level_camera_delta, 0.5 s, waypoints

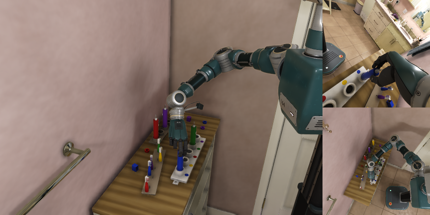R 92 708 957, 1 100 -3, 6 -3 -100, 23, tips 15 26 125, 25 64 126, 6 66 125, -10 43 56, -22 42 51. Base. Camera 1703, 0 46 89, 100 -1 0

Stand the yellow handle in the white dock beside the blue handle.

R498438529500526499517t500492500i500511500m500508500r501497506l500498506 B500500500
